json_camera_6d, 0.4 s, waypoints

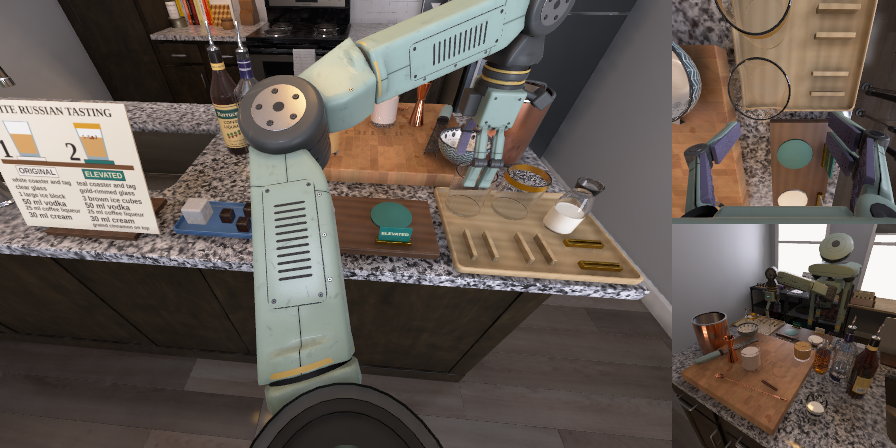R 256 -114 522, 0 71 70, -9 70 -71, 104. Base. Head 5 45. Camera 427, 0 -71 -71
{"arm": {"position": [0.256, -0.114, 0.522], "rotation": [0.996, 0.063, -0.059, -0.086, 0.697, -0.712], "gripper": 0.104}, "base": [0.000, 0.000, 0.000], "head": [0.088, 0.784]}

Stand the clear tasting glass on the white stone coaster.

{"arm": {"position": [0.297, -0.129, 0.549], "rotation": [0.996, 0.061, -0.062, -0.087, 0.705, -0.703], "gripper": 0.104}, "base": [0.000, 0.000, 0.000], "head": [0.089, 0.783]}
